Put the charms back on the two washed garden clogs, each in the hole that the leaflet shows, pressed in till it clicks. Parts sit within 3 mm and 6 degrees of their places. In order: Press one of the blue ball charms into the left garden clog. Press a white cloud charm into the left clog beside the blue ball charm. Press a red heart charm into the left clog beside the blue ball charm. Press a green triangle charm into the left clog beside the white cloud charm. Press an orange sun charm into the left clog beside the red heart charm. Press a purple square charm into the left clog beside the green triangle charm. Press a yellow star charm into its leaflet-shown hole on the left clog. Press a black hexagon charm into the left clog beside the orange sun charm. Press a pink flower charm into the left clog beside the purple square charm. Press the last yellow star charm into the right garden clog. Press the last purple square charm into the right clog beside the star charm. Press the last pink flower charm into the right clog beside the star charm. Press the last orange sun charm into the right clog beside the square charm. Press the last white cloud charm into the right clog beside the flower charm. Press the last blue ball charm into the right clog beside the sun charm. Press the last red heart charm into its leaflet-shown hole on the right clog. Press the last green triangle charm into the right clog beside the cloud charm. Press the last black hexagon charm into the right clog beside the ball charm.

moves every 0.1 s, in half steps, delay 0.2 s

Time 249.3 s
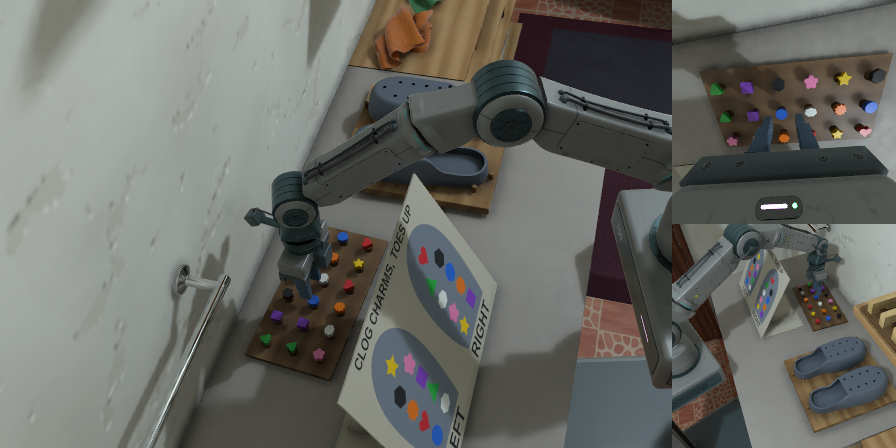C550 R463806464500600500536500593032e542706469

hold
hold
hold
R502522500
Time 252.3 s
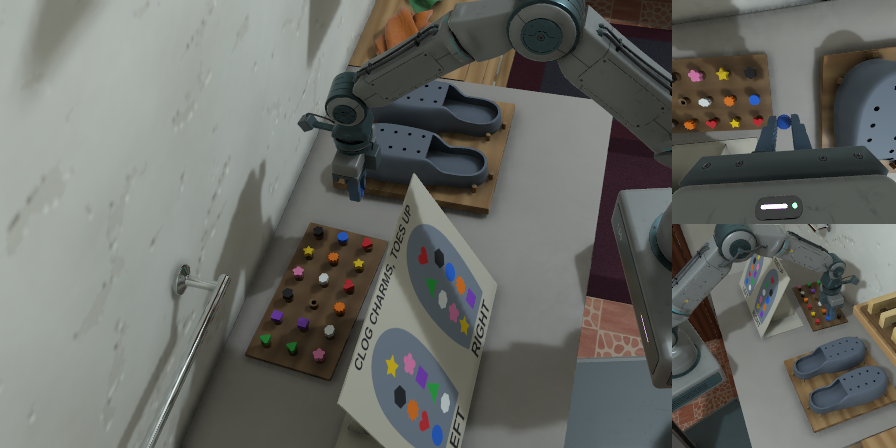C550 R489795515500600500532500595020e562686497

R583478572500498498500
R576482558
R560486545502498500500
R542494529
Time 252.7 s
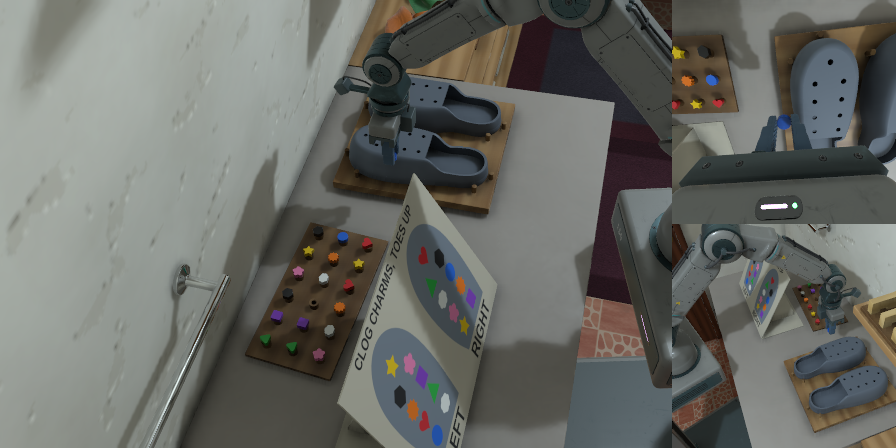C550 R506790531500600499530501595020e573678503

R527498518
R513500509
hold
hold
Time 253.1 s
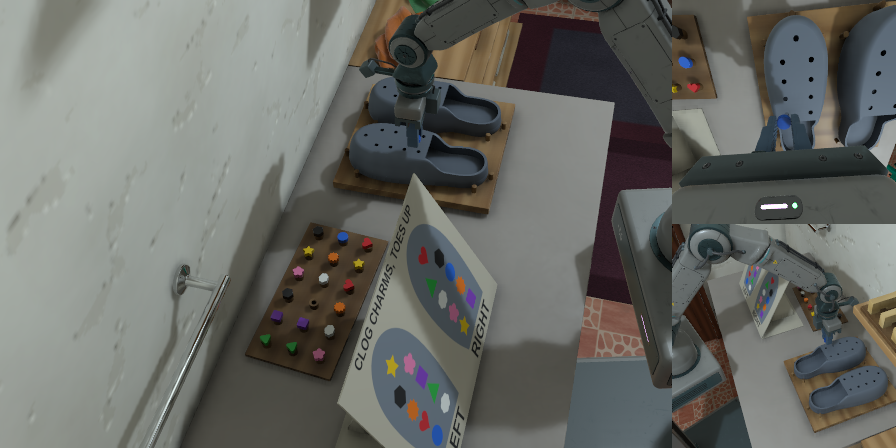C550 R514789537500600500529500596020e577676504

hold
R502510500
R504520499
R502524500
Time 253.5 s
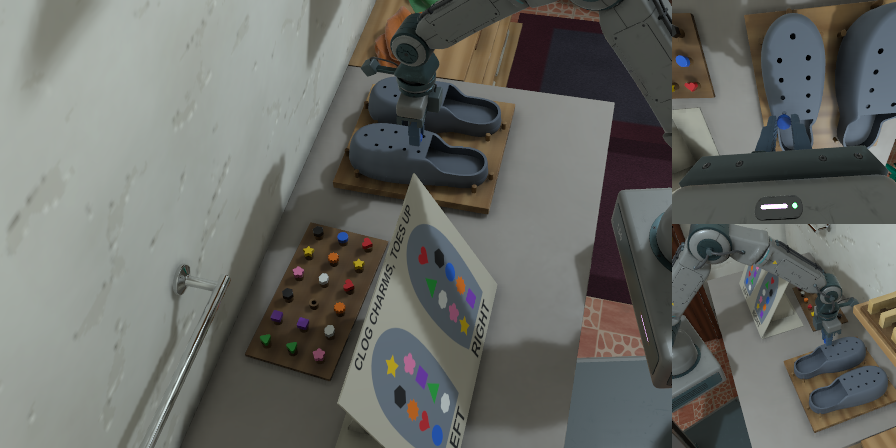C550 R514789537500600500529500596020e577676504

R500522500500500500490
R500524500500500500490
R500524500500500500490
R500528500
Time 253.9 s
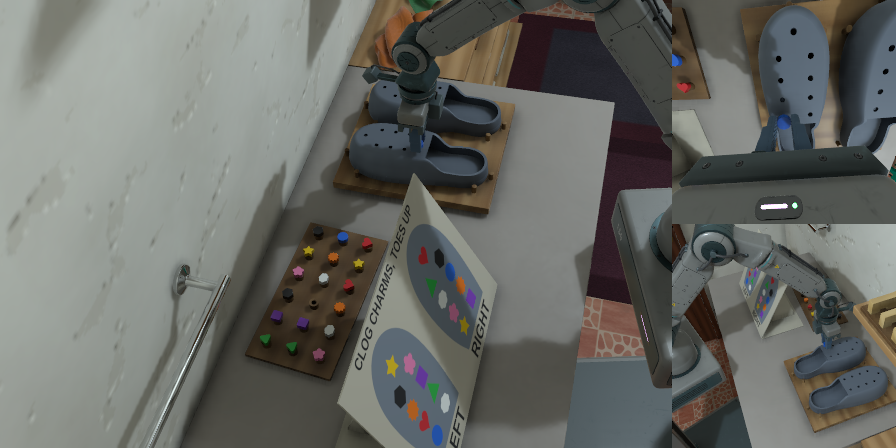C550 R514794537500600500529500596019e575678506

R500532498
R500530498
R500536500
R500536500498500499500
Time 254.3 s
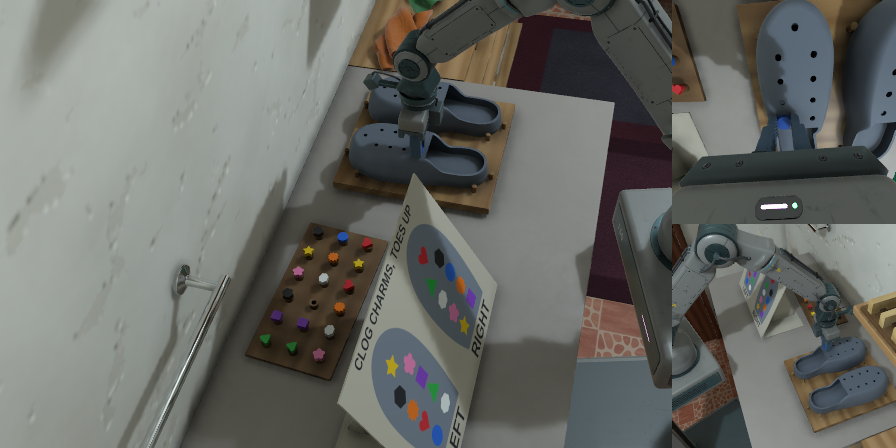C550 R514797537499600501529499596019e573680506

R500530500
R500512500
R500496500
R500492500
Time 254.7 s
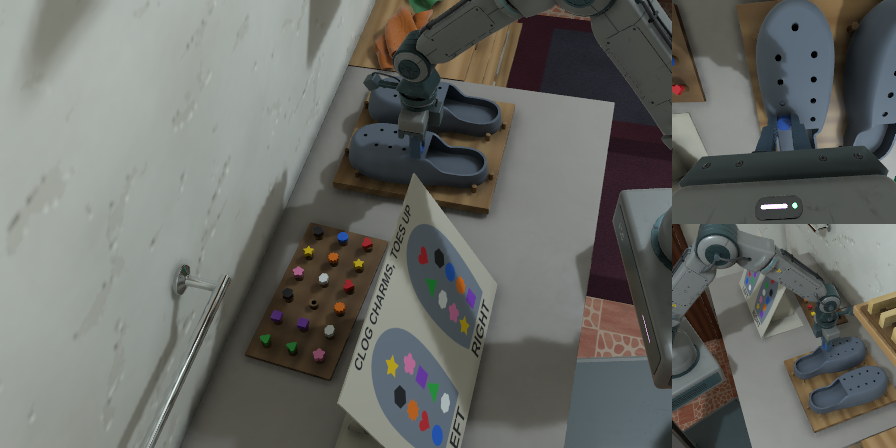C550 R514797537500600500529500596019e573680507

hold
hold
R500498500
hold
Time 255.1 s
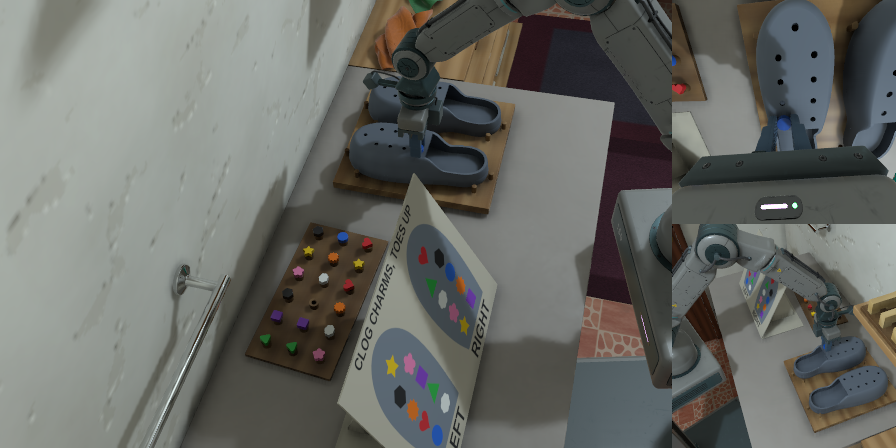C550 R514797537500600500529500596019e574680506

R502500500
R500504500500498500513
R500504500
hold
hold
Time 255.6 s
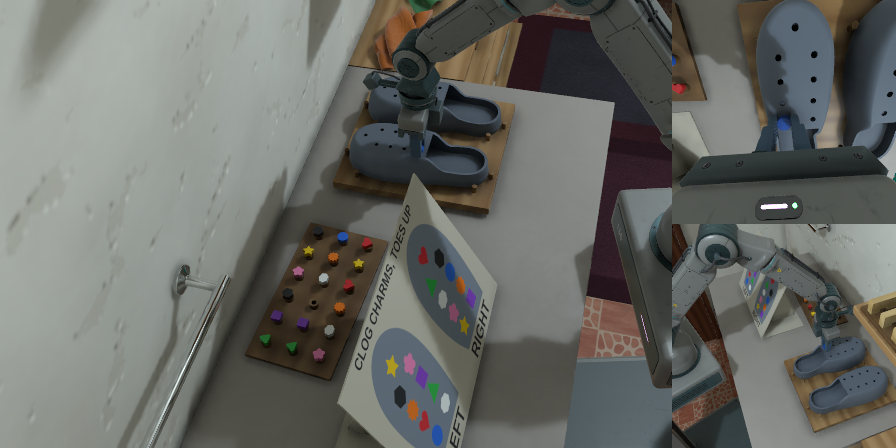C550 R514797537500600500529500596032e574680507

R500498500
R500482500
R497468495
R473468472499502496500
R445480443498502492500
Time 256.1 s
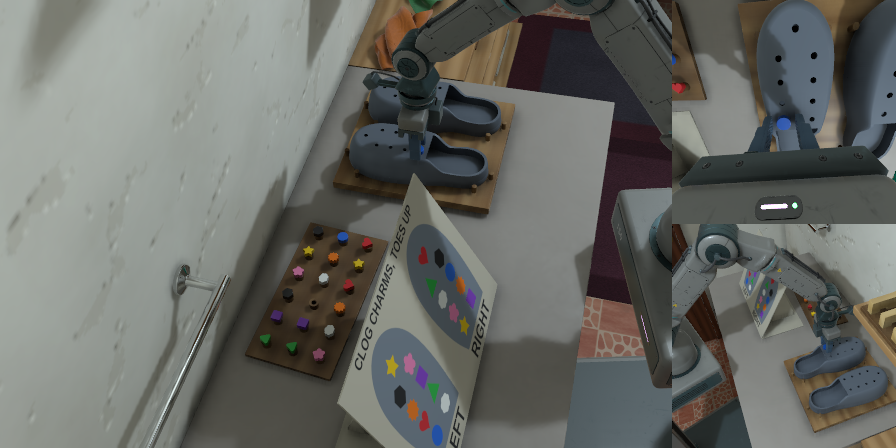C550 R514795537500600500528500596032e575678506

R426496423498502490500
R424504418498502492500
R426510415496502493500e449538475
R429514412496502493500
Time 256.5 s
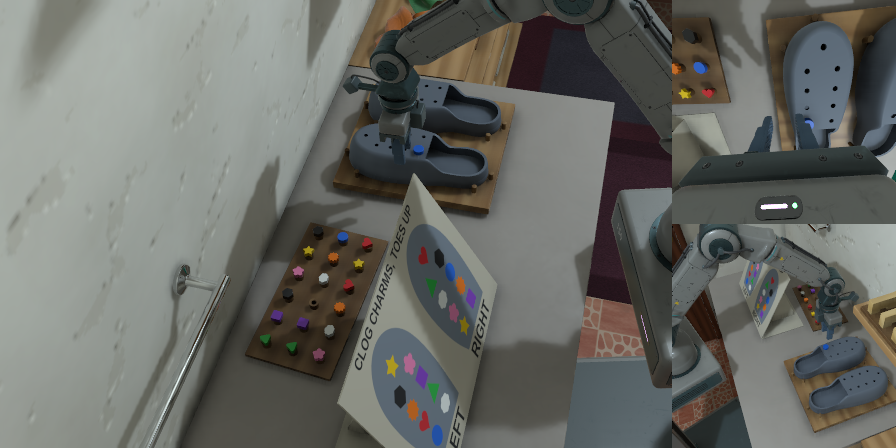C550 R503791525505600498530500595032e566682499

R433518411496502491500
R436518406496502491500
R442520405496502493500
R447522402498502492500
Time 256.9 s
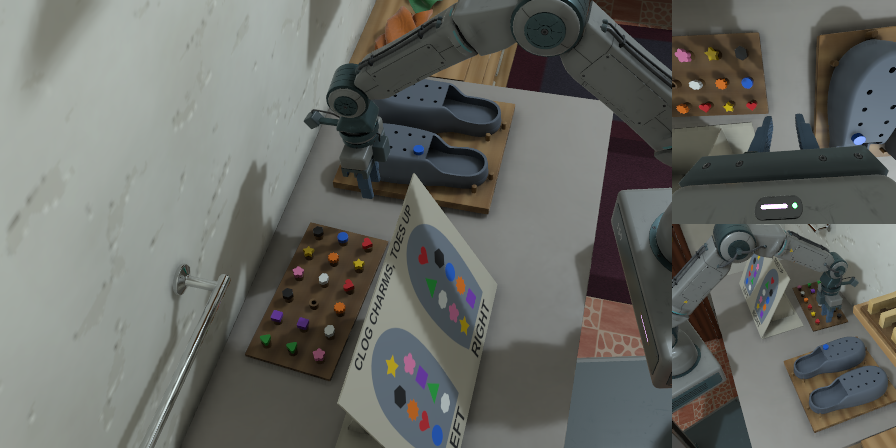C550 R488794506512599496531500595032e555692493

R453522400498502492500
R458524395496502493500
R466524395496502493500
R472522392496502491500
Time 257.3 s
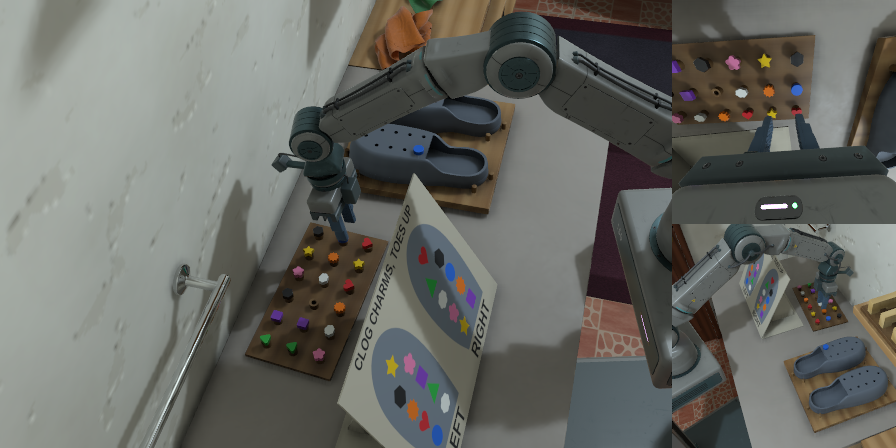C550 R477799485517598494533500594032e545702483

R479522390498502490500
R486522392498502492500
R493516405496502493500
R498512424496502493500
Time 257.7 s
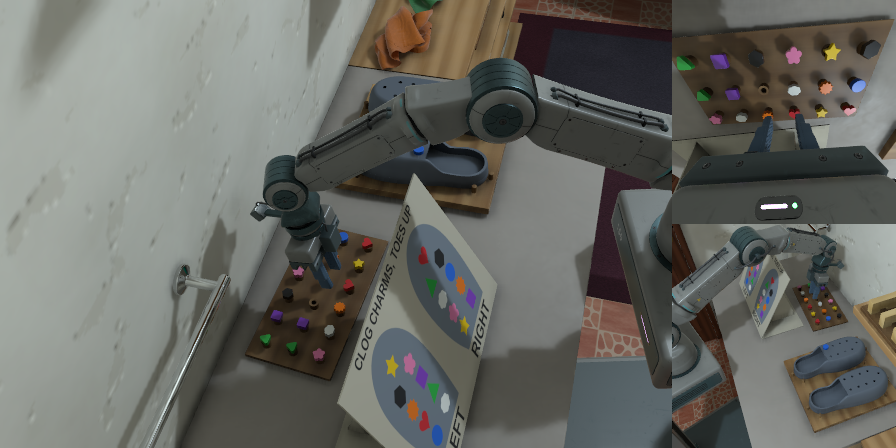C550 R472804462524597492534500594032e539713471

R500508451
R501504469
R501502485
hold
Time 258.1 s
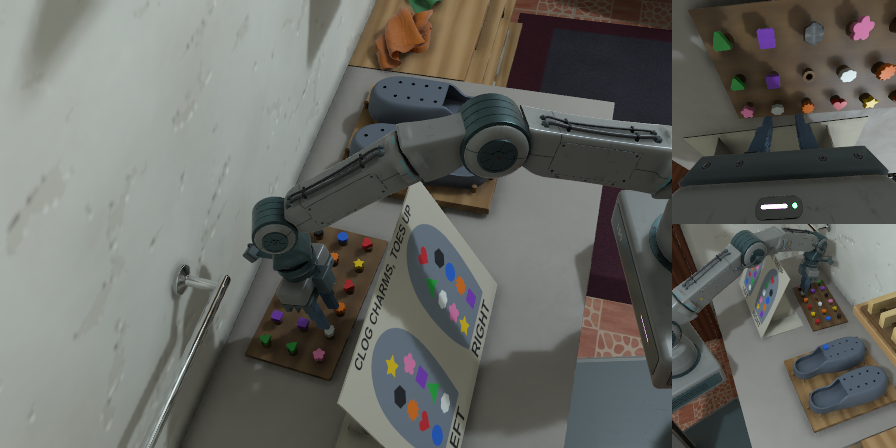C550 R472806448528596490535500594032e537717465

R500500500
hold
R500502500
R500520502
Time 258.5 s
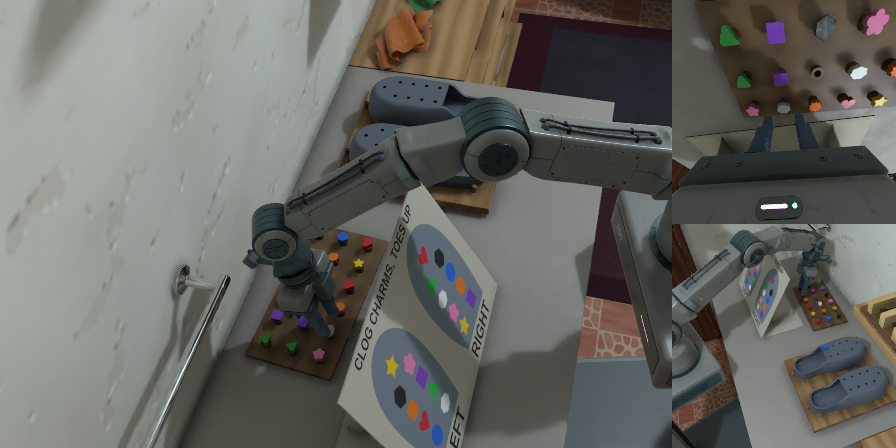C550 R472806447527596490535500594032e537717465

R500536502
R502534501
R500520500
R500510500
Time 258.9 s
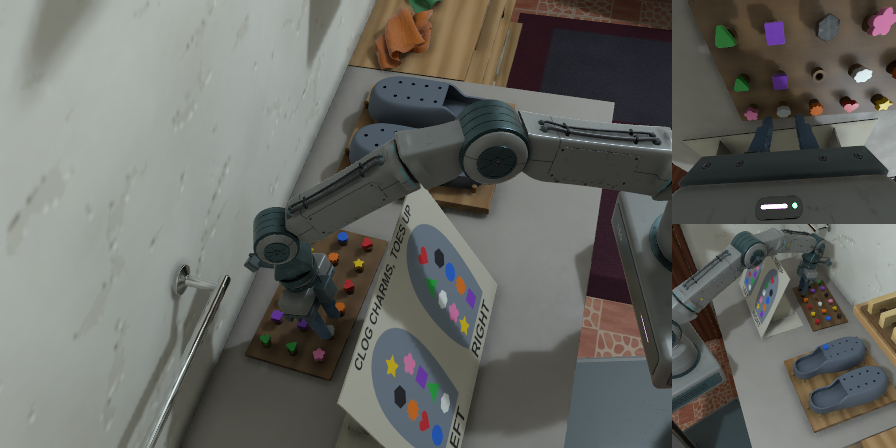C550 R472811447528596490535500594032e536720465

hold
hold
R500498500500500500486
hold
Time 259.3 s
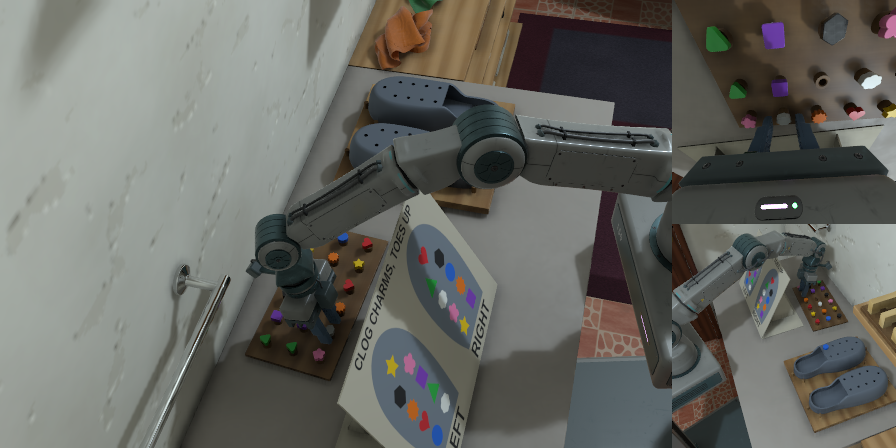C550 R472813447527596490535500594032e536721465

hold
hold
R500496500
R500476500
R503458505
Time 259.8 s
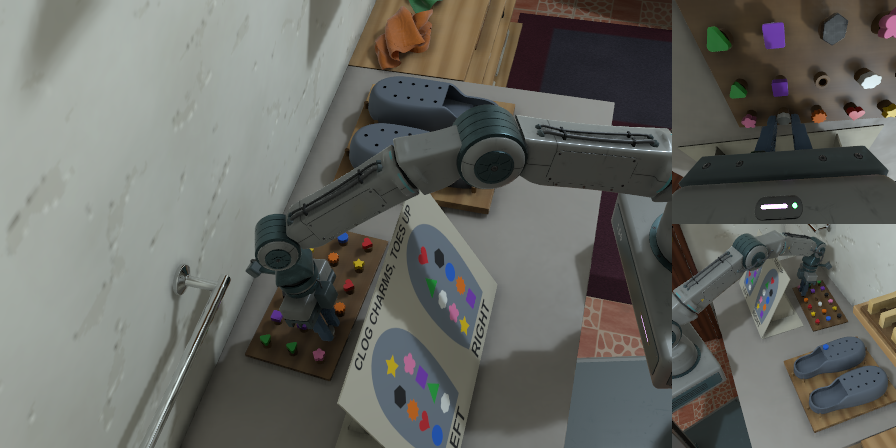C550 R472813447527596490535500594020e536721465

R513458538
R522472575
R530478598500498498500
R533478601
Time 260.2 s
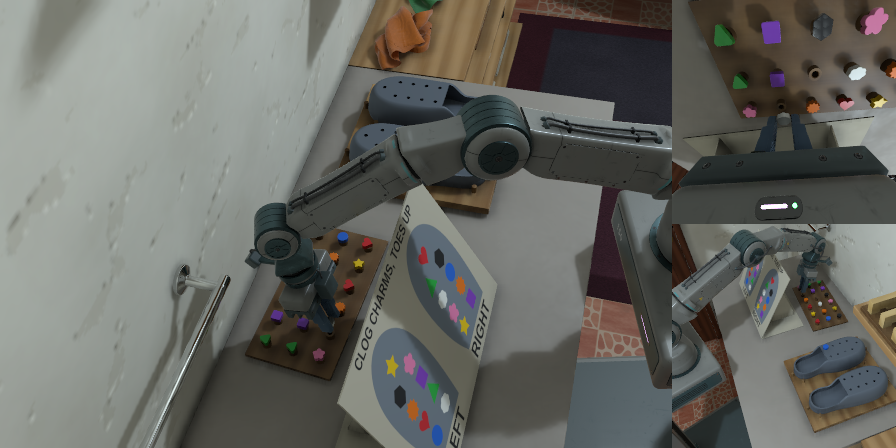C550 R474806452527596490535500594020e539713469

R537478600500498500500
R537478600500498500500e531458558
R539478602500498500500
R541478599500498500500
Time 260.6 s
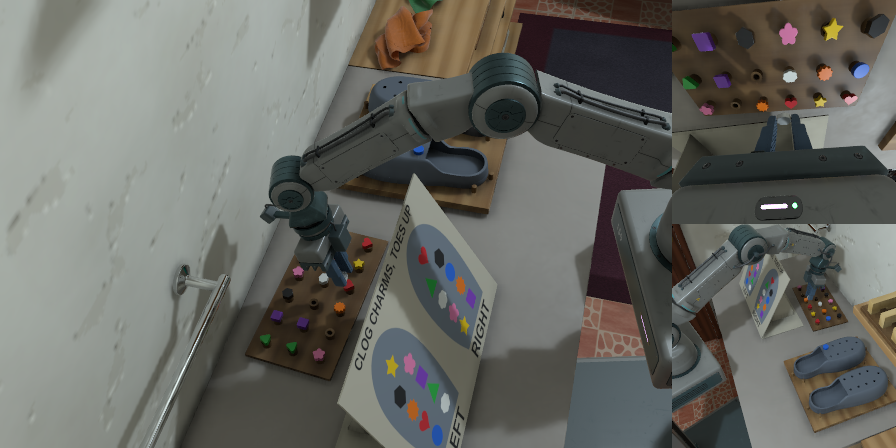C550 R480802473528596490534500594020e544704481

R542478599
R544478598502498500500
R544478598
R546478598500498500500
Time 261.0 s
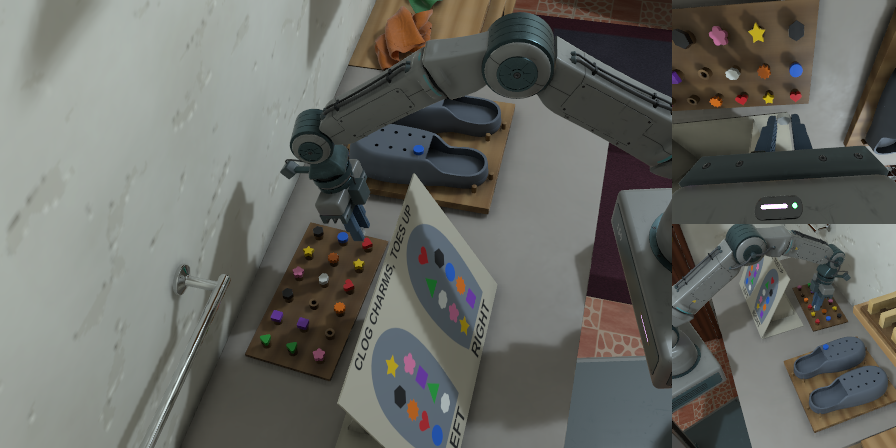C550 R489797494527596490533500594020e551697491

R550480597
R552480596500498498500
R554482594
R553482592502498500500
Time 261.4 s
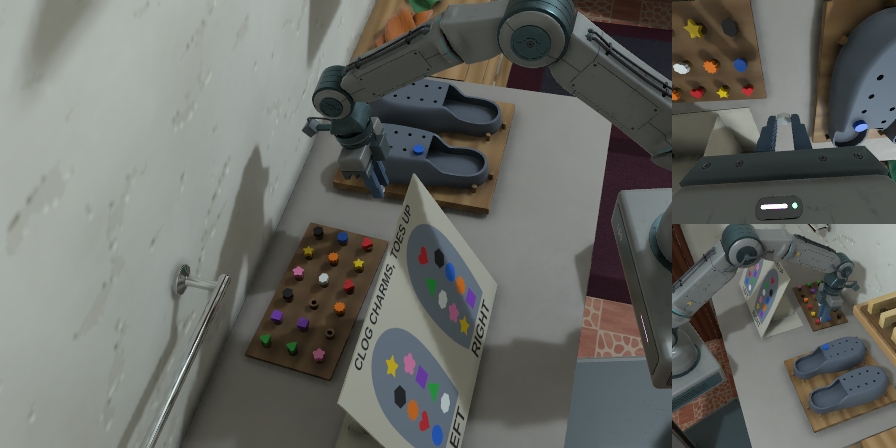C550 R499792515528596490532500595020e558692500

R555484592
R555486590500498500500
R550490578
R541496560500498500500
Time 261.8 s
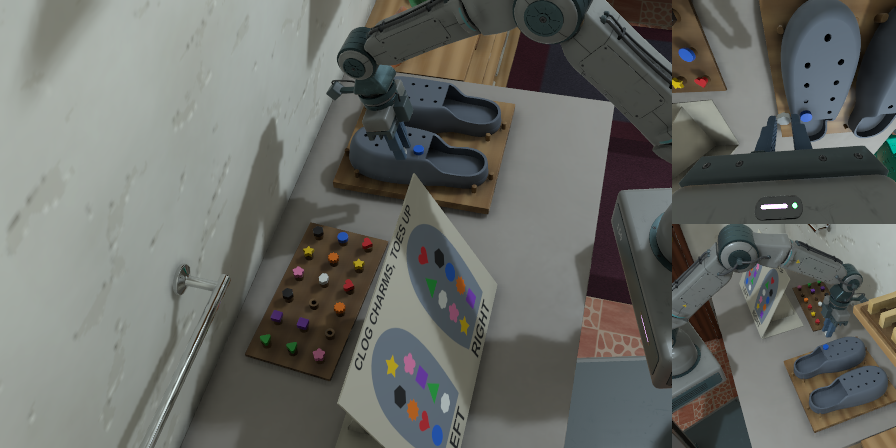C550 R510789534528596491530500595020e565689507

R528500540
R516500525
R507500513
hold
